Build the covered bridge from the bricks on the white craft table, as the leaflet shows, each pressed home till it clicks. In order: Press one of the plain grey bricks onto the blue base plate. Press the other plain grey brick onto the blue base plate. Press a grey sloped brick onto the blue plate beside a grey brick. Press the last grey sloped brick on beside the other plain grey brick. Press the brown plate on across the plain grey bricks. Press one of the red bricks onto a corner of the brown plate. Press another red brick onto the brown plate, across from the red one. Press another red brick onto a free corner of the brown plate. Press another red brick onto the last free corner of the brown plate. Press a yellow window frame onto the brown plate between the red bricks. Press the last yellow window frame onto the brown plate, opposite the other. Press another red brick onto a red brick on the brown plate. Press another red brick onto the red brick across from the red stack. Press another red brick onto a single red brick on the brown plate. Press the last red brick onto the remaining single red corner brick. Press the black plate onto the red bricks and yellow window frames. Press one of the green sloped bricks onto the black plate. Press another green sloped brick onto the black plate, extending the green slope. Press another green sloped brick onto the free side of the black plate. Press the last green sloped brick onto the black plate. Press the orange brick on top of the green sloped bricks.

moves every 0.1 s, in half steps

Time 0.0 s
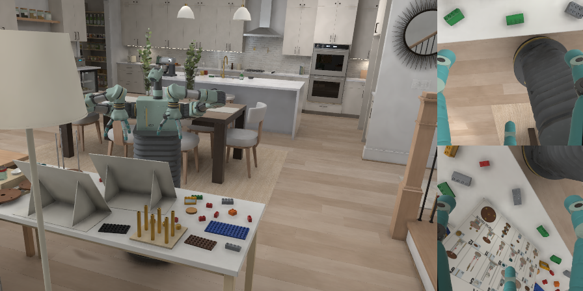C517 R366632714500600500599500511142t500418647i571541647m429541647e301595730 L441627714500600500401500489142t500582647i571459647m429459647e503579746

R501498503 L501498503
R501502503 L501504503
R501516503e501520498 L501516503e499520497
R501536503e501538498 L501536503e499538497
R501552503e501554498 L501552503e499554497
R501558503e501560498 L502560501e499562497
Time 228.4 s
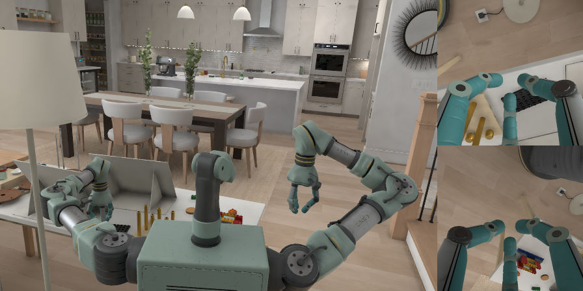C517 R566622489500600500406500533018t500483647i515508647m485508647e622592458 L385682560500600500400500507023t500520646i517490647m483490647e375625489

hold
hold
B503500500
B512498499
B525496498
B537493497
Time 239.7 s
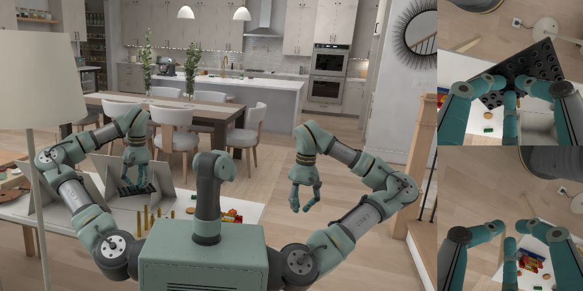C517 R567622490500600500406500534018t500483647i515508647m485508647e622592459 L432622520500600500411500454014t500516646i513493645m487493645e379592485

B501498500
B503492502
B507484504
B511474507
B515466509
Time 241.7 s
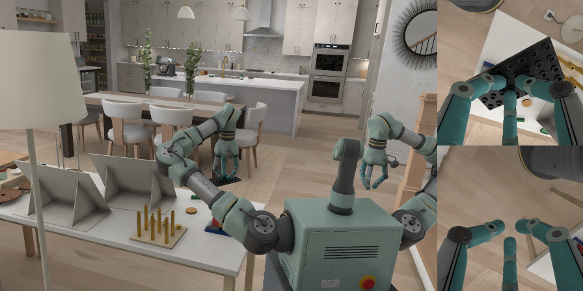C517 R648622543500600500402500518018t500483647i515508647m485508647e706592520 L510622550500600500420500440014t500516646i513493645m487493645e461592505

B511474507
B507482504
B504491502
B504496502
B510494506
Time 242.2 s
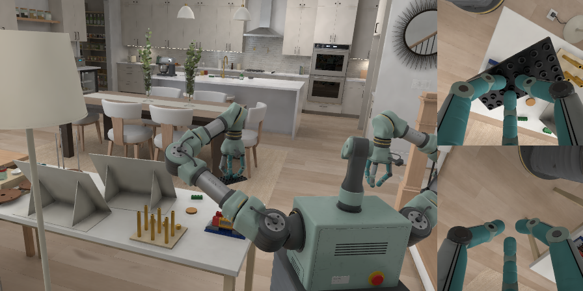C517 R653621547500600500401500516018t500483647i515508647m485508647e713592526 L515622552500600500421500439014t500516646i513493645m487493645e469592508

B519488512
B529481518
B537476523
B545471527
B550468531
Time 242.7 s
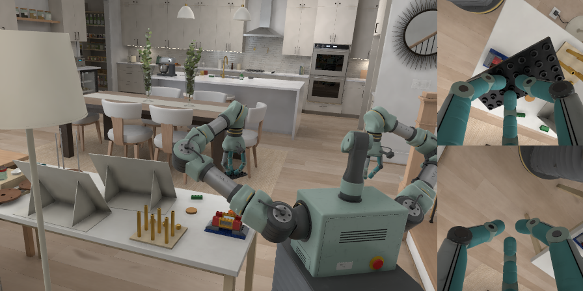C517 R655622571500600500400500509018t500483647i515508647m485508647e716592551 L517622565500600500426500433014t500516646i513493645m487493645e474592517

B555465534
B558464536
B560463536
B559463536
B557464535
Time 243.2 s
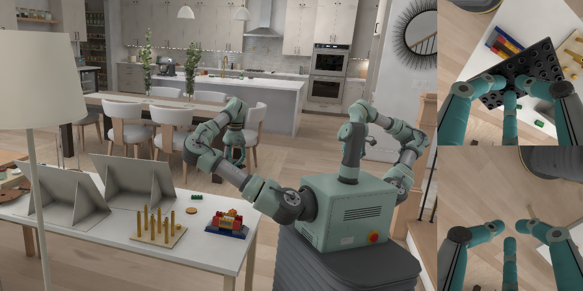C517 R654622610500600500400500496018t500483647i515508647m485508647e717592598 L518622587500600500435500424014t500516646i513493645m487493645e481592533

B554466533
B549469530
B542473526
B534478521
B526484516
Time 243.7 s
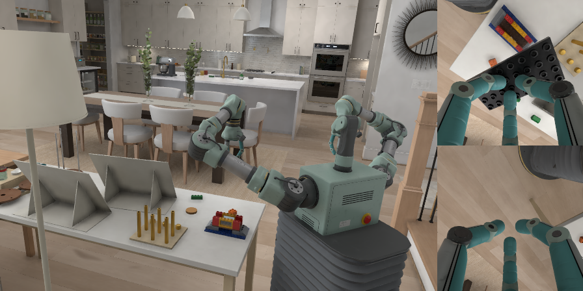C517 R651622640500600500401500487018t500483647i515508647m485508647e714592635 L518622604500600499442500418014t500516646i513493645m487493645e486592546

B517489511
B508495505
B504495504
B508489507
B516480513
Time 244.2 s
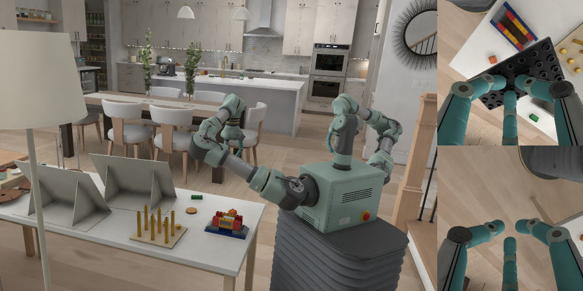C517 R649621644500600501401500484018t500483647i515508647m485508647e713592645 L517621605500600500444500417014t500516646i513493645m487493645e488591549

B523471519
B530463524
B535457528
B539453531
B542449534
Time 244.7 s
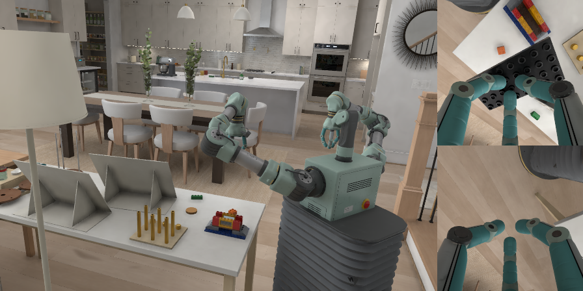C517 R651622673500600500403500474018t500483647i515508647m485508647e714592675 L523622621500600500453500412014t500516646i513493645m487493645e498592561

B544447536
B545446536
B544447535
B543449534
B539453532
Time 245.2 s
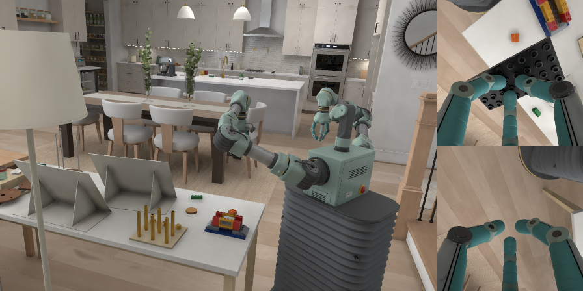C517 R649622706500600500407500463018t500483647i515508647m485508647e710592719 L528622639500600500463500407014t500516646i513493645m487493645e511592577

B535458528
B529464524
B523471519
B516479514
B509488508
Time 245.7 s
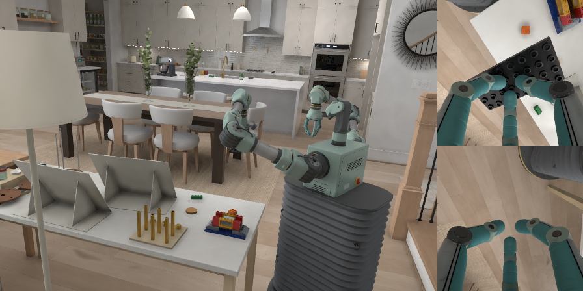C517 R645622729500600500410500456018t500483647i515508647m485508647e705592746 L530622652500600500471500404014t500516646i513493645m487493645e518592588

B504494504
B503492504
B506483509
B511471516
B515461521
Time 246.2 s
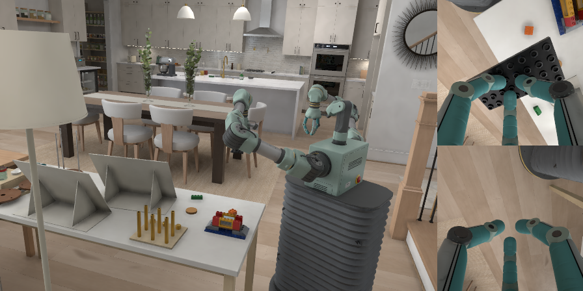C517 R644621735500600501412501452018t500483647i515508647m485508647e705592755 L532622655500600500475500403014t500516646i513493645m487493645e522592592

B518452525
B521446529
B523440533
B525437535
B525435535
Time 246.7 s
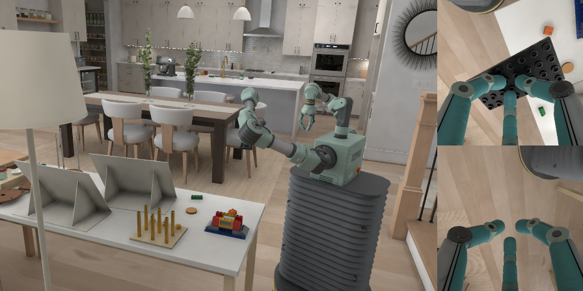C517 R645621761500600500417500444018t500483647i515508647m485508647e703592787 L542622669500600500484500401014t500516646i513493645m487493645e539592606

B526435535
B525436535
B524440533
B521445530
B519451527
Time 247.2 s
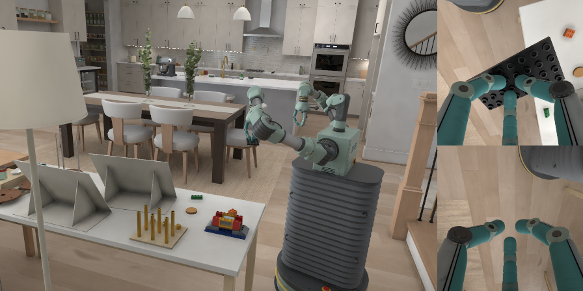C517 R643622794500600500425500434018t500483647i515508647m485508647e697592824 L552622690500600500497500400014t500516646i513493645m487493645e556592624

B516458523
B512468518
B508478512
B504489506
B504496504
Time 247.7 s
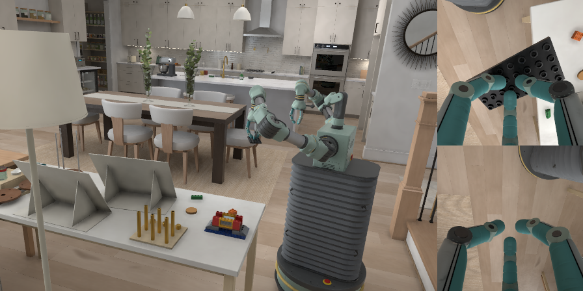C517 R641622805500600500428500430018t500483647i515508647m485508647e692592841 L555622697500600500502500400014t500516646i513493645m487493645e563592633

B509498510
B518496521
B527494532
B536492541
B543490550
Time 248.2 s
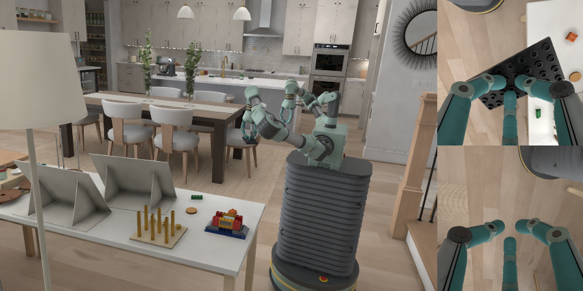C517 R621622809500600500436500423018t500483647i515508647m485508647e673592849 L546622693500600500512500401014t500516646i513493645m487493645e561592631

B549489558
B554489563
B558488567
B559488569
B559488569
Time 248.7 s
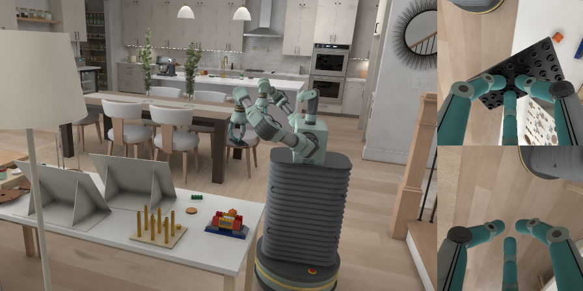C517 R574622811500600500456500410018t500483647i515508647m485508647e618592862 L530622681500600500535500406014t500516646i513493645m487493645e559592624

B558489567
B555489564
B551490559
B545490553
B538492545
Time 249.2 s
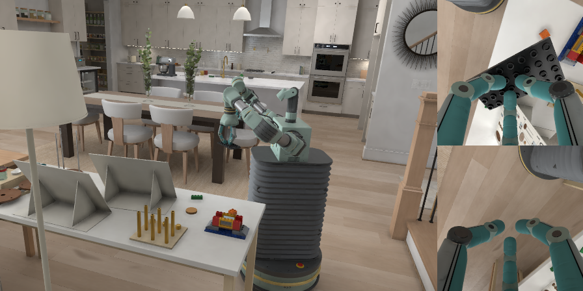C517 R533622803500600500476500403018t500483647i515508647m485508647e563592862 L517622666500600500554500416014t500516646i513493645m487493645e558592617

B530493535
B521495524
B512497514
B505497508
B506493511
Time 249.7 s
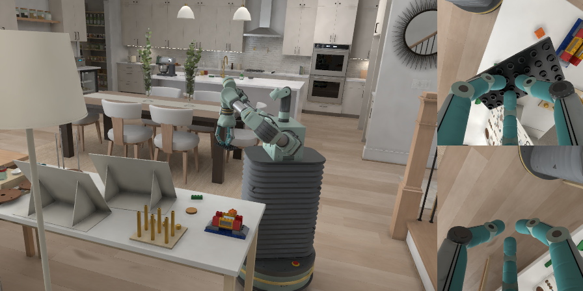C517 R521621799500600500482500402018t500483647i515508647m485508647e542592859 L514622661500600500560500420014t500516646i513493645m487493645e558592614

B513484523
B522475538
B530467550
B537461560
B542455569
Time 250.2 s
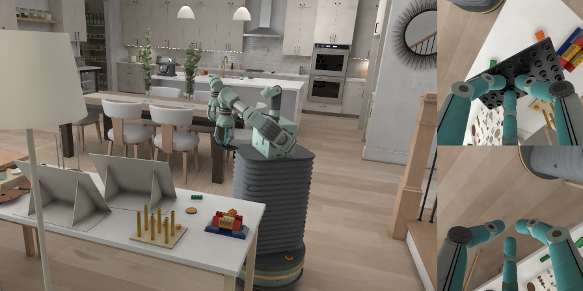C517 R496622797500600500499500400018t500483647i515508647m485508647e512592860 L512622660500600500572500431014t500516646i513493645m487493645e561592620

B546452575
B548451578
B548451578
B547452577
B544454572
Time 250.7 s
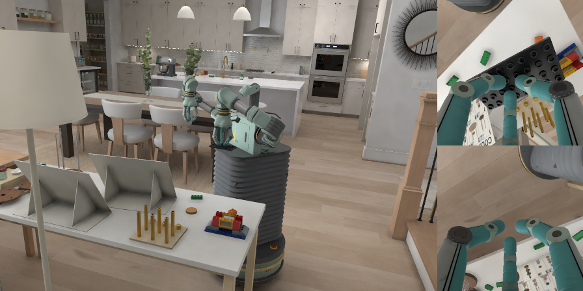C517 R456622785500600500526500404018t500483647i515508647m485508647e455592849 L509622658500600500589500453014t500516646i513493645m487493645e568592633

B539459565
B533464556
B527471545
B519479532
B510489518
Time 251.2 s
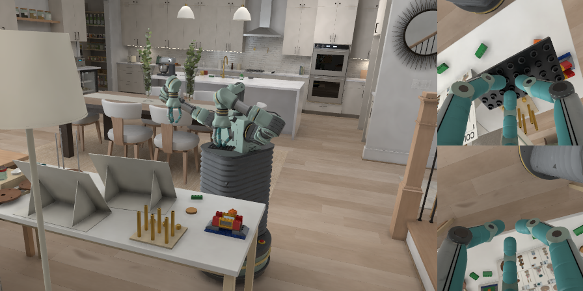C517 R434622772500600500542500409018t500483647i515508647m485508647e419592833 L507622655500600500595500469014t500516646i513493645m487493645e571592641

hold
hold
hold
hold
hold
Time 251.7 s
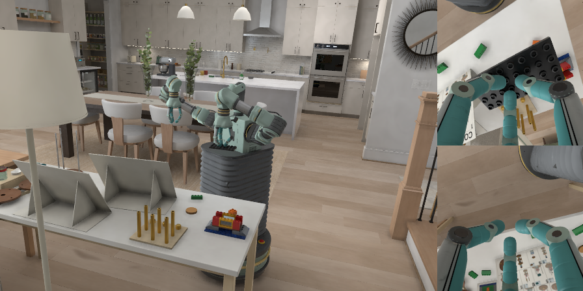C517 R435621771500600500542500409018t500483647i515508647m485508647e417592833 L509622655500600500595500469014t500516646i513493645m487493645e571592642

hold
hold
hold
L508524472
R502498501 L509552440
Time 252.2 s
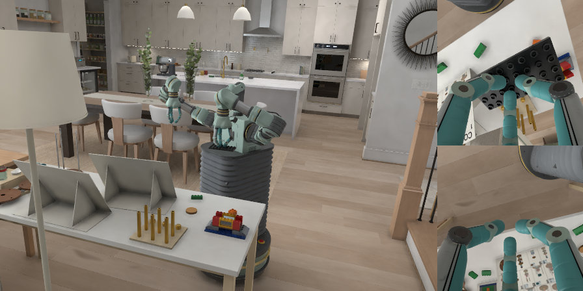C517 R434622772500600500542500409018t500483647i515508647m485508647e417592832 L509623653500600500595500469014t500516646i513493645m487493645e571592642

L513586402
L517604381
L521614370
L521618367
L522620365
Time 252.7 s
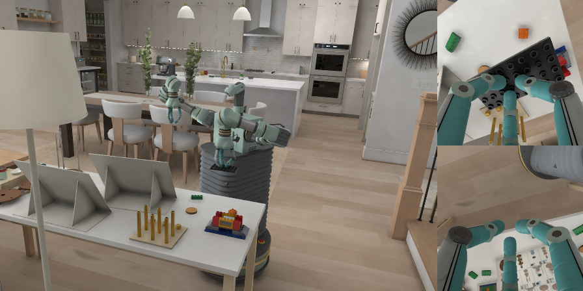C517 R434622771500600500542500409018t500483647i515508647m485508647e417592832 L511641633500600501595500469014t500516646i513493645m487493645e578604638

L522620365
L522622365
L521620367
L520620372
L518614379
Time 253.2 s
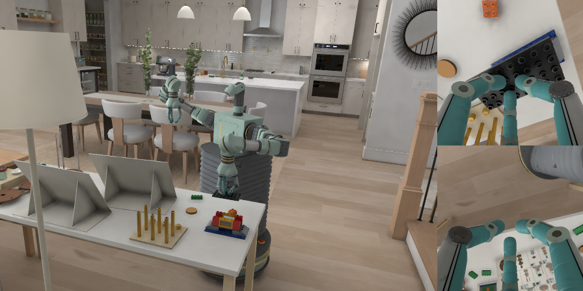C517 R434622771500600500542500409018t500483647i515508647m485508647e417592832 L515668604500600501595500469014t500516646i513493645m487493645e578616636

L514602408
L509582435
L505554465
L502528485
hold
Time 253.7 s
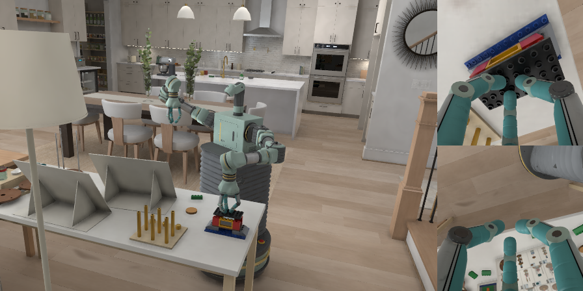C517 R434622771500600500542500409018t500483647i515508647m485508647e417592832 L517681593500600501595500469014t500516646i513493645m487493645e574623635

hold
L501498503499500502500
L501498503
hold
hold
hold
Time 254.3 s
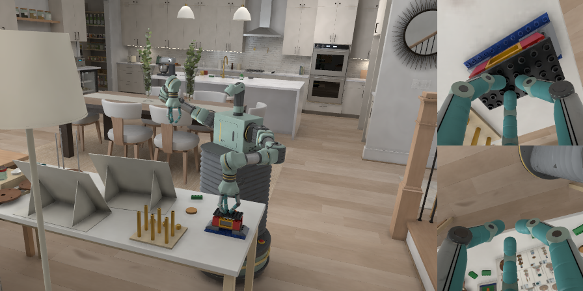C517 R434622771500600500542500409018t500483647i515508647m485508647e417592832 L517682593500600500595500469014t500516646i513493645m487493645e574624635

hold
L501496503
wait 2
L500502504
L500508504500498500500
L500512504
L499510502
hold
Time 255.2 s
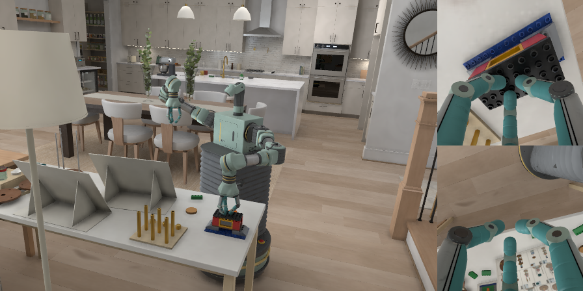C517 R434622771500600500542500409018t500483647i515508647m485508647e417592832 L516683594500600500595500470014t500516646i513493645m487493645e574625635

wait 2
L501506503
L501514503
L502522501501500503500
L502530501
L503534502502500504500
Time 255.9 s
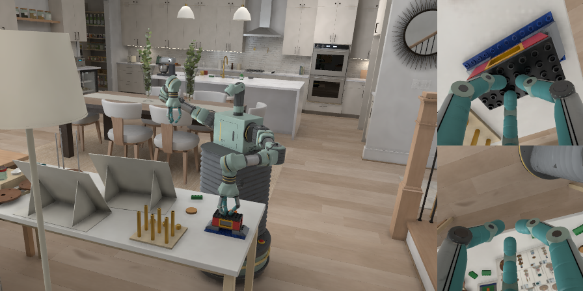C517 R434622772500600500542500409018t500483647i515508647m485508647e417592832 L516684594498600500595501470014t500517646i513493645m487493645e574626635

L503540502
L504546500503500502500
L504550500503500502500
L504552500505500503500
L504554500
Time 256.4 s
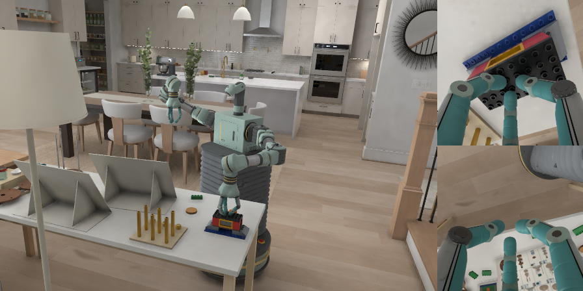C517 R434622772500600500542500409018t500483647i515508647m485508647e417592832 L516685594496600499595503470015t500517645i513493644m487493644e575627635

L504550500
L502548501
L502536501502502497500
L502524501501502494500
L501510503501502494500
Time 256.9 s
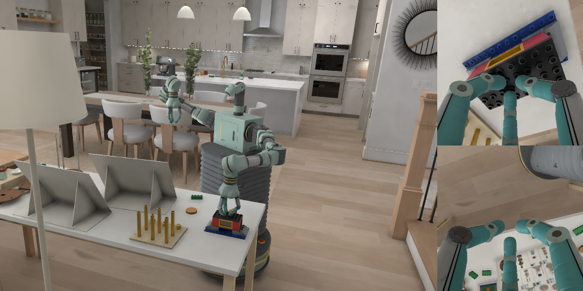C517 R434622772500600500542500409018t500483647i515508647m485508647e417592832 L516685593497600500595503470015t500517645i513493644m487493644e574627635

L501500503500500493500
L502498501500500496500
hold
L502498501
hold
